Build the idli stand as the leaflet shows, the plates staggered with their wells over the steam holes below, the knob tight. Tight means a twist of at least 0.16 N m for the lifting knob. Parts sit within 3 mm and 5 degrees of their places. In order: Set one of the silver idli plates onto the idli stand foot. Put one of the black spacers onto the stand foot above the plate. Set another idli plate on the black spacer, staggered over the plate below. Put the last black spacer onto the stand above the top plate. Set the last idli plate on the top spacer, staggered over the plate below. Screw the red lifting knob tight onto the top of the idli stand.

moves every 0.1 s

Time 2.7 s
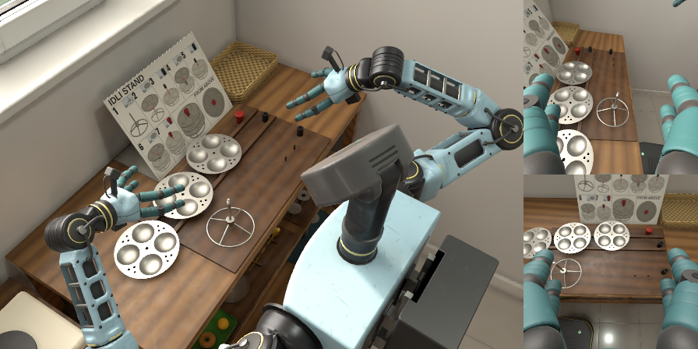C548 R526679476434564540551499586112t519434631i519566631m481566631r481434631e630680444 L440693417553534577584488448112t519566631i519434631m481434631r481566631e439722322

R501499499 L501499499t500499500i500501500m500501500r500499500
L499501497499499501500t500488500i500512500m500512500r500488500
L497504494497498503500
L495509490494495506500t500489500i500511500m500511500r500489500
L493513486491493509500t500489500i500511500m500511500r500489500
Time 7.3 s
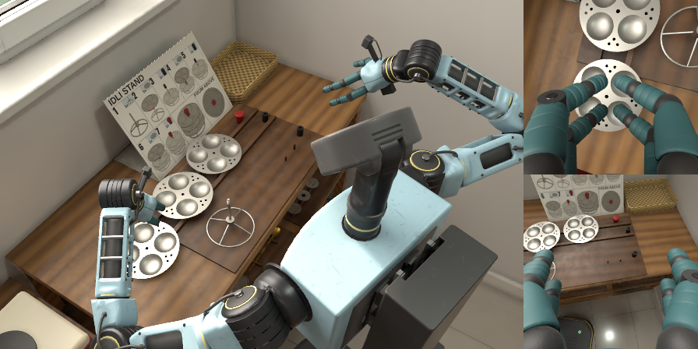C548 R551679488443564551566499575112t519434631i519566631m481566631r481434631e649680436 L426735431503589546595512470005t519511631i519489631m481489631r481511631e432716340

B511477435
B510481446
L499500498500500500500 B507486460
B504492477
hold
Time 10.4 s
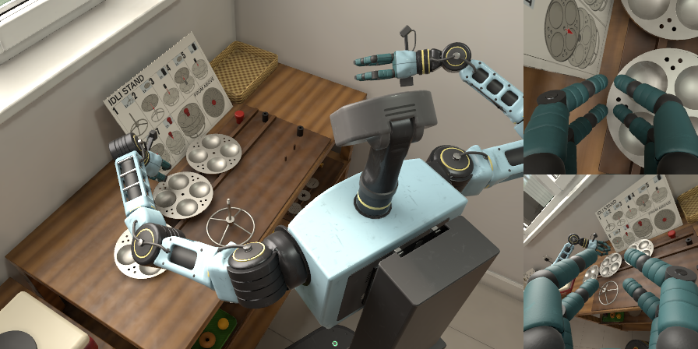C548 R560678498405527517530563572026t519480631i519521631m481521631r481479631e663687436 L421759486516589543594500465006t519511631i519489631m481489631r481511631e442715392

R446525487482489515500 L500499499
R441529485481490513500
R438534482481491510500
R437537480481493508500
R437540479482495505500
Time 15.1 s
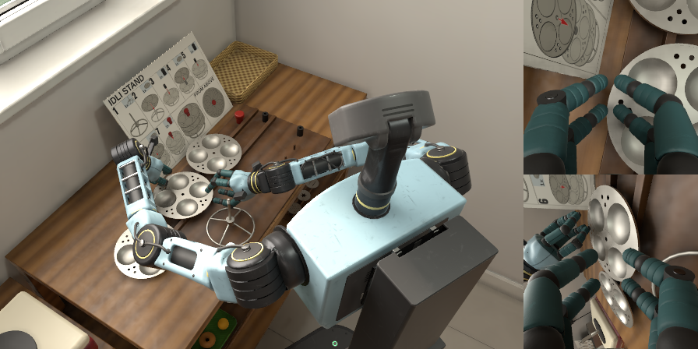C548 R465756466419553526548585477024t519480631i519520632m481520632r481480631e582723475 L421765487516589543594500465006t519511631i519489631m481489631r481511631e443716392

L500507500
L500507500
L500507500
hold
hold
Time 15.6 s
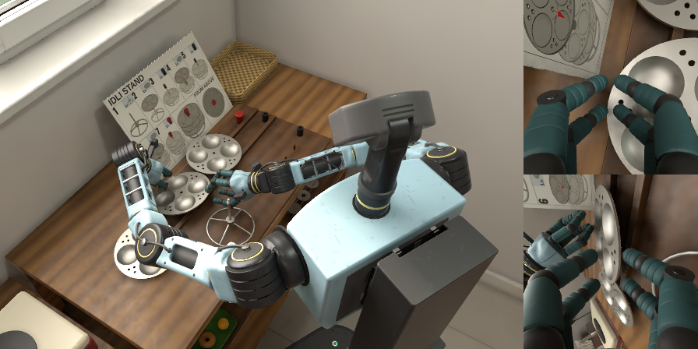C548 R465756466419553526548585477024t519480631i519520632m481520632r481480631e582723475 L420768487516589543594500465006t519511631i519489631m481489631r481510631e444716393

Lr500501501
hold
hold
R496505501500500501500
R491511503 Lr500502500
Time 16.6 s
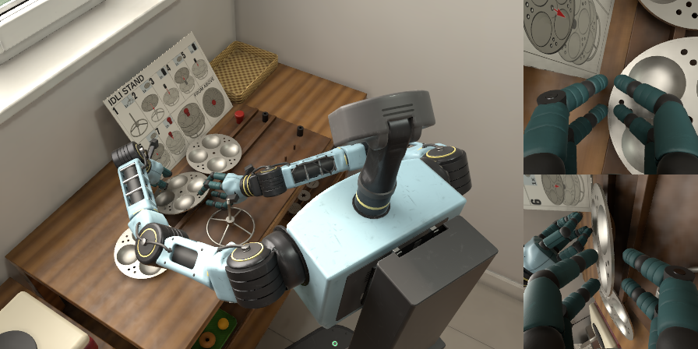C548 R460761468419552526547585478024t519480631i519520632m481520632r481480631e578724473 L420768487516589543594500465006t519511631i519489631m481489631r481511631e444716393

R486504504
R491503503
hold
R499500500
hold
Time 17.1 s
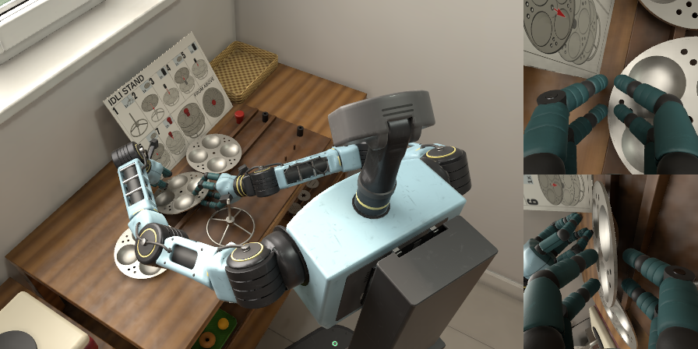C548 R455763469419552526547585478024t519480631i519520632m481520632r481480631e574724471 L420768487516589543594500465006t519511631i519489631m481489631r481511631e444716393

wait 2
R501498500500500503500t500506500i500494500m500494500r500506500
R502498500501500505500
R502497500502500509500t500506500i500494500m500494500r500506500 Lr500501500
R503495500503501511500t500506500i500494500m500494500r500506500
R502494500504501512500t500506500i500494500m500494500r500506500
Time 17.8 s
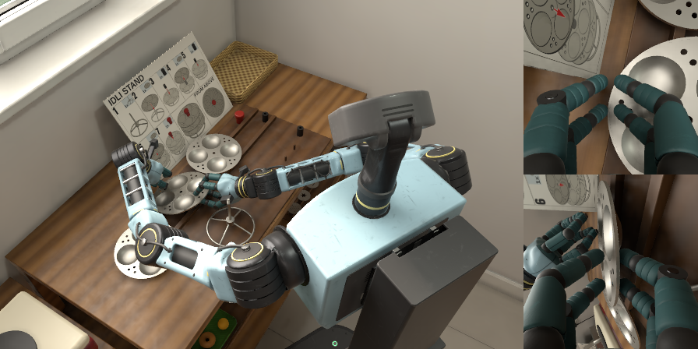C548 R455762469415546527541589479011t519487631i519514632m481514632r481486632e576727470 L420768487516589543594500465006t519511631i519489631m481489631r481511631e444716393

R503495500504501512500t500506500i500494500m500494500r500506500
R502496499503501510500t500506499i500494499m500494499r500506499 Lr500499500
R503497499502501508500 L502498499
Rt500507497i500488495m500488495r500511495 L502491499
R502498499501500503500t500515491i500475485m500475485r500524486 L502482499
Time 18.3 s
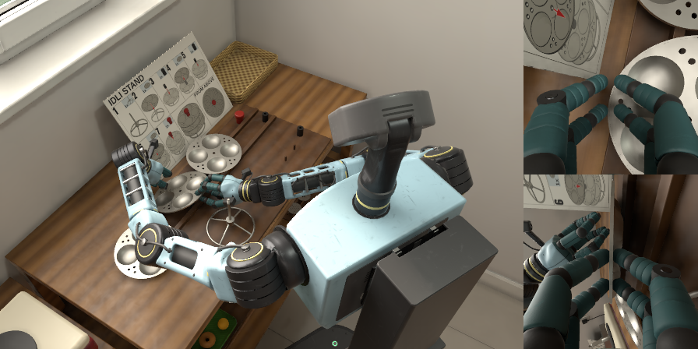C548 R455760469411534530530594482000t519493631i519509632m481508631r481492631e579732467 L420768487516589543594500465006t519511631i519489631m481489631r481511631e443716393

Rt500523485i500465474m500465474r500534475 L502474498
Rm500466475 L502470495
Ri500467476m500467476 L502470485501500500500e491501484
Rt500521487 L501471474502500501500
L501469460502500502500
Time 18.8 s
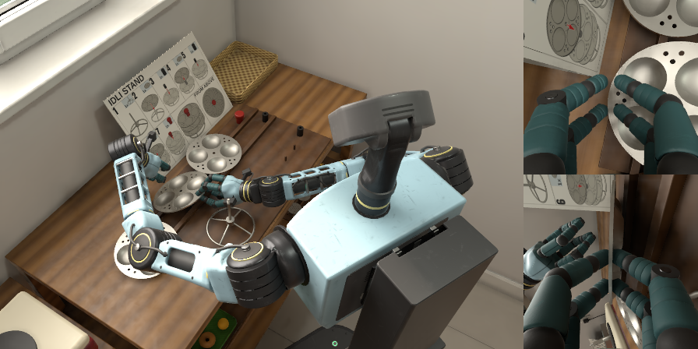C548 R456760469411533530529594483000t519494630i519507631m481506630r481494630e580733467 L421759485515589543594500466006t519511631i519489631m481489631r481511631e440716388

L500466449502500503500
L500464441502500504500
L500464437501500504500
L499464435500500505500
L498464435499499506500
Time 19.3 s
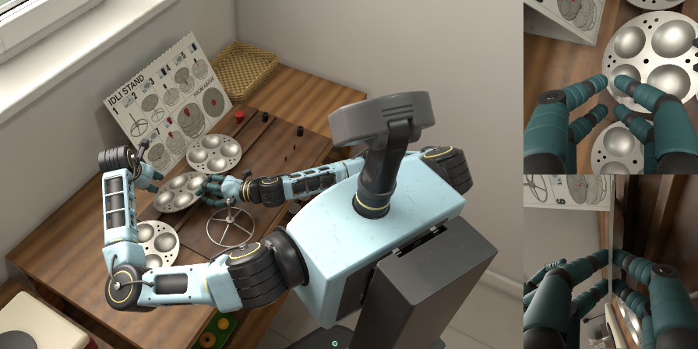C548 R455760469411533530529594483000t519494630i519507631m481506630r481494630e580733467 L419745463510588547594507467006t519511631i519489631m481489631r481511631e433715366

L498464434498498507500
L498464434497497508500
L498464434495496509500
L498463435494495510500
L500464437493494510500
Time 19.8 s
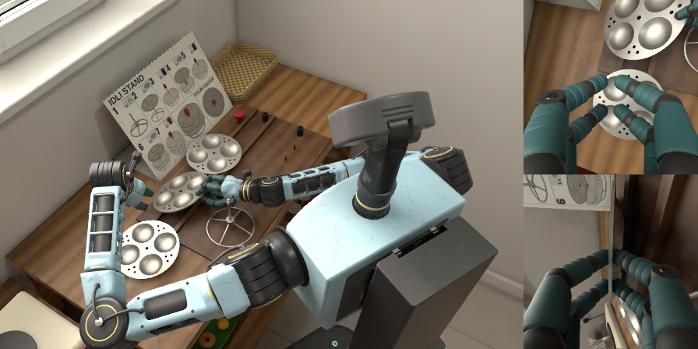C548 R455760469411533530529594483000t519494630i519507631m481506630r481494630e580733467 L417733441499589545594516470006t519511631i519489631m481489631r481511631e430701341

L502465442492494511500
L504468449492494511500e522411457
L505472457493494510500
L505478467494494508500
L504483476495495506500
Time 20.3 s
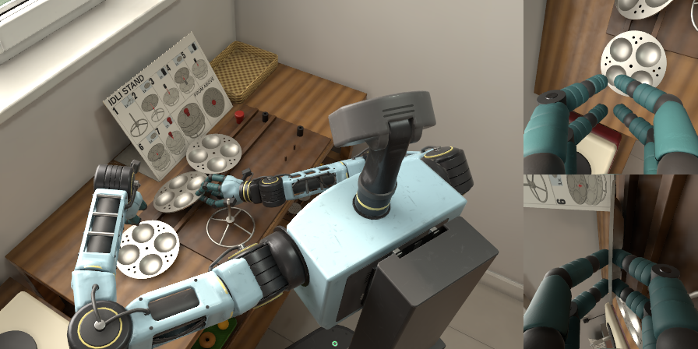C548 R456760469411533530529594483000t519494630i519507631m481506630r481494630e580732466 L417720420481591536593528477006t519511631i519489631m481489631r481511631e437671324

R501499500 L503489485
hold
hold
hold
hold
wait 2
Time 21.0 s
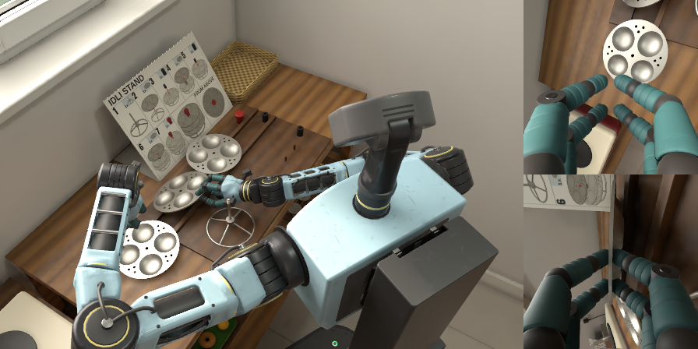C548 R455760469411533530529594483000t519494630i519507631m481506630r481494630e580732467 L417717416477592532593530478006t519511631i519489631m481489631r481511631e440667322

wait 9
R501499499501500501500
R502497499502500503500
R503495498504500506500
R505492498506500511500
R507491497508500515500
R508489497510499518500
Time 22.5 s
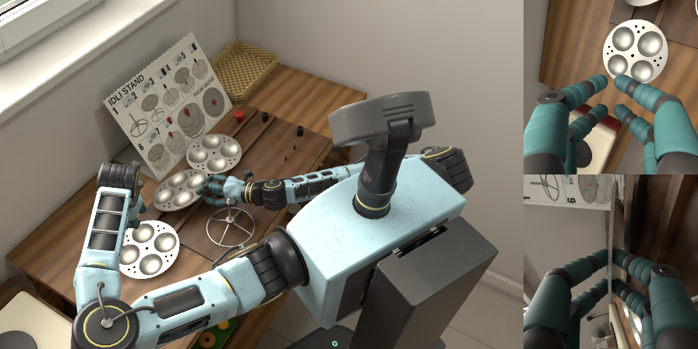C548 R456758469408524531521597488000t519494630i519507631m481506630r481494630e582736464 L417717416478592532593530478006t519511631i519489631m481489631r481511631e440667322

R510488496511498518500
R512481496508494514500
R516473497505488510500
R521463496502482506500
R527456495501477505500
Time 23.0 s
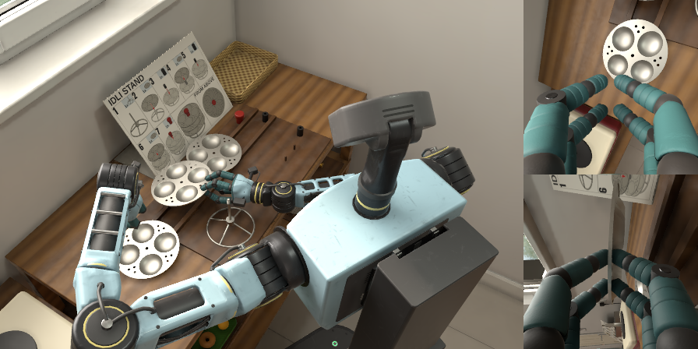C548 R460751467403506524505600498000t519494630i519507631m481506630r481494630e590740461 L417717416478592532593530478006t519511631i519489631m481489631r481511631e439667322

R533454492500475504500
R538456489500473504500
R543463487500473503500
R546470486500473503500
R548482487500473503500 L501499499
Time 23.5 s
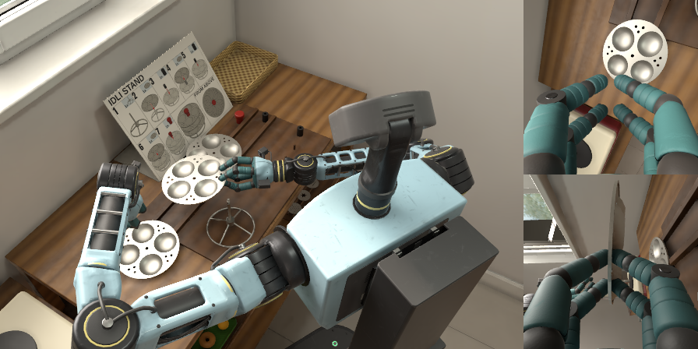C548 R474736463400502491502600499000t519494630i519507631m481506630r481494630e605728472 L417717416478592532593530478006t519511631i519489631m481489631r481511631e440667322

R548492487500474504500
R545503489500476503500
R540510491500480503500
R531513494499484503500
R523512496499489503500e509504494
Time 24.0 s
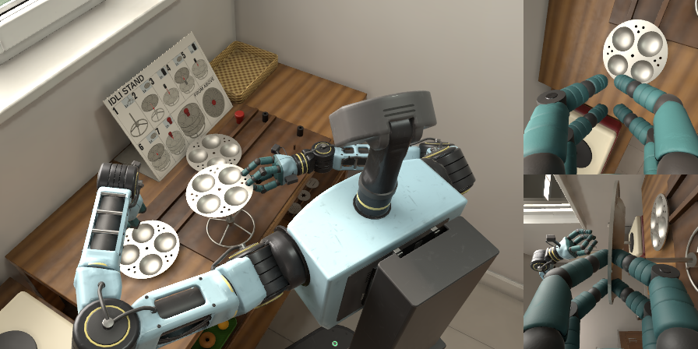C548 R490736458407500463500600500000t519494630i519507631m481506630r481494630e616729468 L417717416478592532593530478006t519511631i519489631m481489631r481511631e440667322

R514508497499493502500e504502497
R508504498
hold
hold
hold
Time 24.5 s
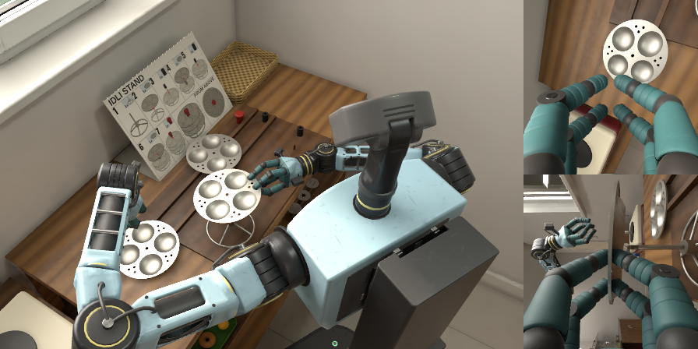C548 R493738457410498457498600499000t519494630i519507631m481506630r481494630e618730467 L417717416477592532593530478006t519511631i519489631m481489631r481511631e440667322

R502504500500500502500
R502508500500500503500
R502512499500500504500
R502512499500500504500
R502512499
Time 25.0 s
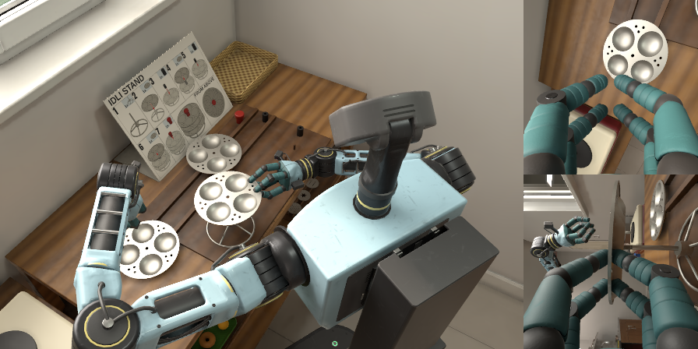C548 R493742457410495457495600499000t519494630i519507631m481506630r481494630e617732465 L417717416477592532593530478006t519511631i519489631m481489631r481511631e440667322

R502511499
R501510499
R501509499
R501506499
hold
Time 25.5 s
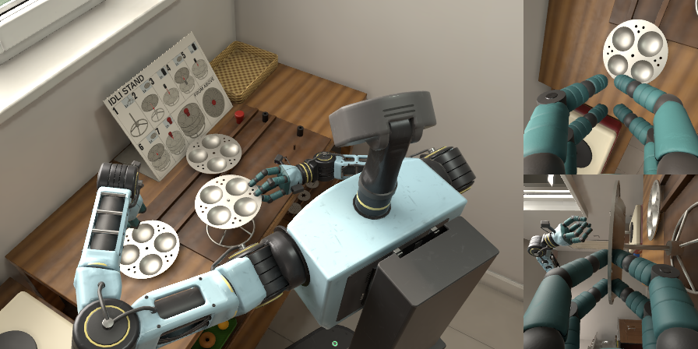C548 R493746457410495457494600499000t519494630i519507631m481506630r481494630e616734463 L417717416477592532593530478006t519511631i519489631m481489631r481511631e440667322

hold
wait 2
R501505499
R501512499500500500500
R501519499500500499500
R501524500
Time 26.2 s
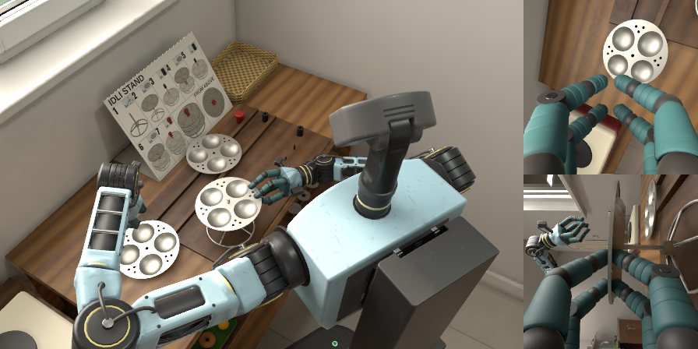C548 R493749457410495457495600499000t519494630i519507631m481506630r481494630e616736462 L417717416477592532593530478006t519511631i519489631m481489631r481511631e440667322

R501526499501500498500
R501527499501500498500
R501527499501500498500t500520488i500467476r500533475
R501526499501500498500
R501524500
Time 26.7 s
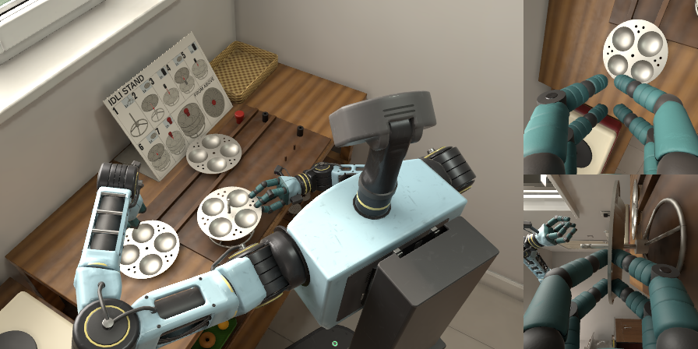C548 R493759457410498457497600500000t519494630i519507630m481506630r481494630e614738460 L417717416477592532593530478006t519511631i519489631m481489631r481511631e440667322

R501520500501500498500
R501513499
R501507499
hold
hold
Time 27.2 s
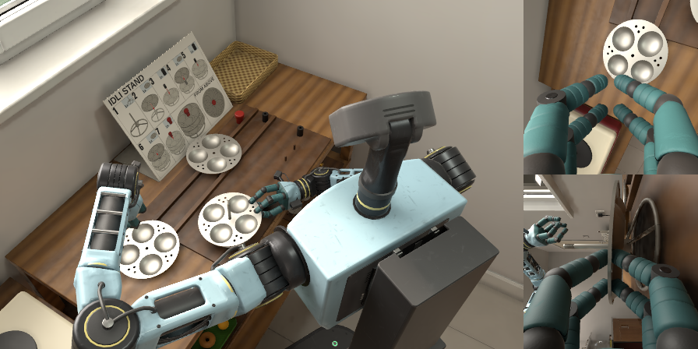C548 R493764457410500457499600501000t519494630i519507630m481506630r481494630e612740459 L417717416477592532593530478006t519511631i519489631m481489631r481511631e440667322

hold
hold
Rt500511495i500482490m500482490r500519490
Rt500500501i500501500m500501500r500500501
Rt500498500i500502500m500502500r500498500
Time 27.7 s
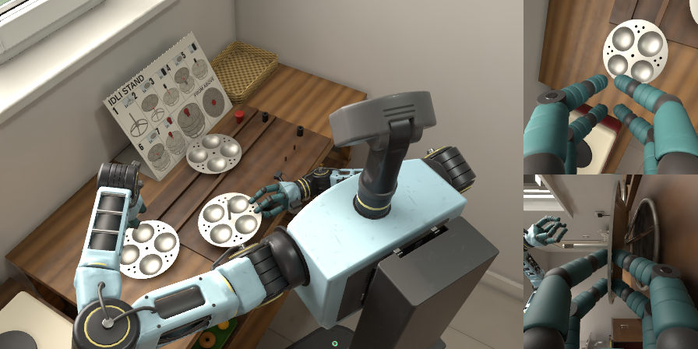C548 R493764457410500457499600501000t519493631i519508631m481507631r481493631e612740459 L417717416477592532593530478006t519511631i519489631m481489631r481511631e440667322

Rt500496500i500504500m500504500r500496500
Rt500489499i500510500m500510500r500489499
Rt500487500i500512500m500513500r500488500
Rt500491500i500509500m500509500r500491500
Ri500504500
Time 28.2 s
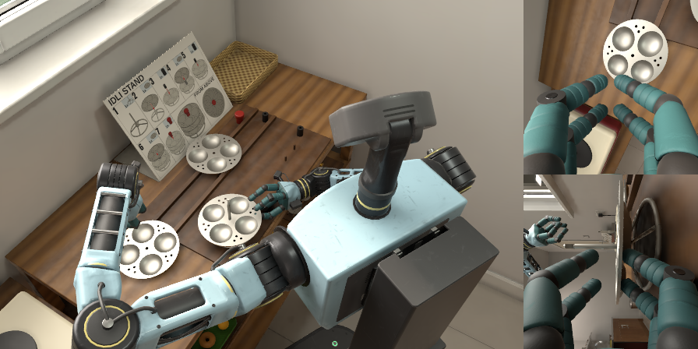C548 R493764457410500457499600501023t519480631i519519631m481518631r481481631e612740459 L417717416477592532593530478006t519511631i519489631m481489631r481511631e439667322

hold
Ri500501500m500503500
hold
Ri500502500
R502501500501500499500
R501501500502500496500m500504501
R501502500504501491500
R500502499506501487500
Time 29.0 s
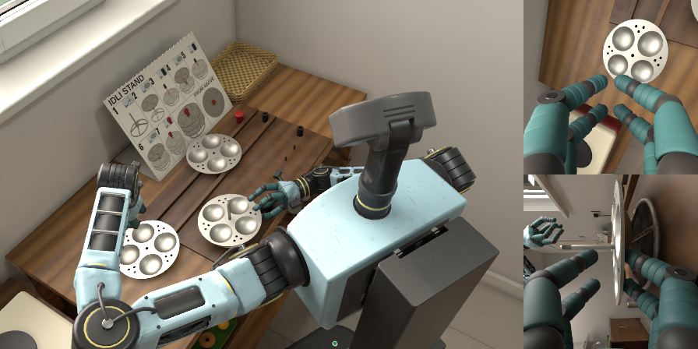C548 R493765457410505457504600503024t519480631i519520631m481520631r481480631e613738460 L417717416477592532593530478006t519511631i519489631m481489631r481511631e439667322

R500501499507501484500
R501501499507501483500
R504500501507502484500m500501500
R507500503506502487500i500499500m500499500
R513499506504501491500m500498499
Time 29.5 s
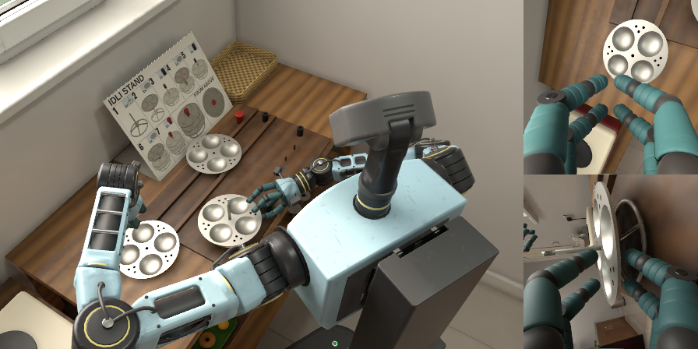C548 R493766457412526460523597511025t519480631i519521631m481522632r481480631e614729469 L417717416477592532593530478006t519511631i519489631m481489631r481511631e439667322

R520499509
R526495511502500496500e519480507
R530489513503500494500e523473509
R531483514504500492500e523466511
R530480515505500491500e522465510
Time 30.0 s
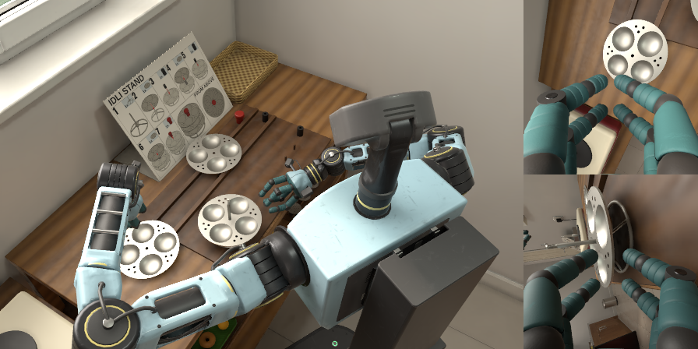C548 R503763462415536462533593515024t519480631i519520631m481520631r481480631e621720473 L417717416477592532593530478006t519511631i519489631m481489631r481511631e440667322

R527482520507499492500e519467508
R525487528510498492500
R524490540514497492500
R525491551518496491500
R526490559521496490500
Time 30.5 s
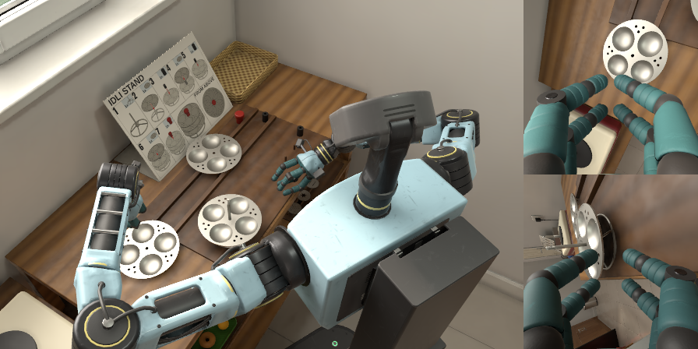C548 R513759475420551467542586530024t519480631i519520631m481520631r481480631e628708475 L417717416477592532593530478006t519511631i519489631m481489631r481511631e439667322

R526488564523495489500
R524487566524496489500
R523487566524496488500
R520488565524496487500
R518489564524496486500
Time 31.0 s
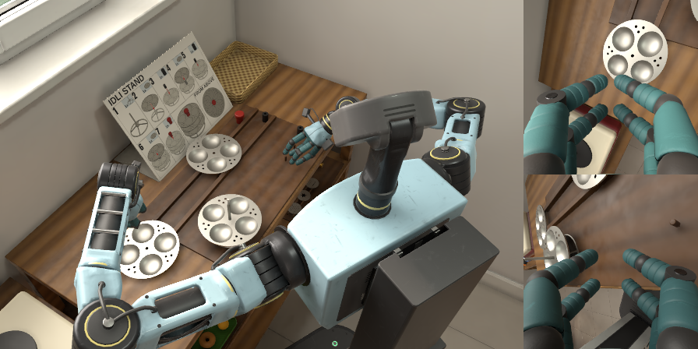C548 R523755500431570481551565556024t519480631i519520631m481520631r481480631e628701477 L417717416477592532593530478006t519511631i519489631m481489631r481511631e440667322

R516491564524497486500
R514493563524497485500
R512496562523498485500
R509498561523498484500
R507502558522498484500e471490512
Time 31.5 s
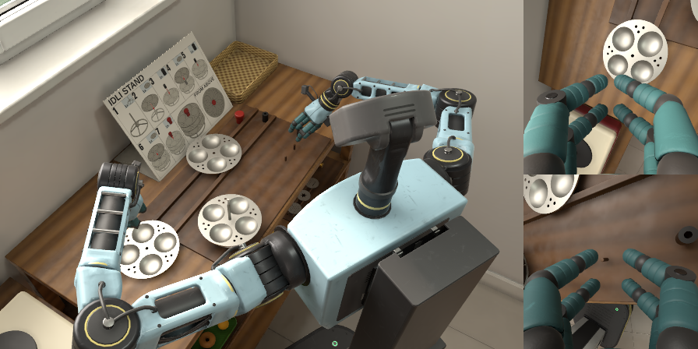C548 R528753522445584499558539572024t519480631i519520631m481520631r481480631e622697481 L417717416477592532593530478006t519511631i519489631m481489631r481511631e440667322

R505505556521498483500
R504508550520498484500
R502510543518499486500
R501510534515499488500
R500509525511500491500
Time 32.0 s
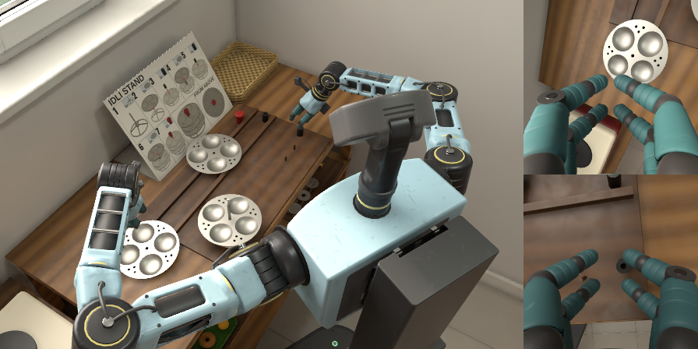C548 R530757542464591520561507579024t519480631i519520631m481520631r481480631e611695485 L417717416477592532593530478006t519511631i519489631m481489631r481511631e440667322

R500506517507500494500
hold
hold
hold
hold
R500500499501500500500
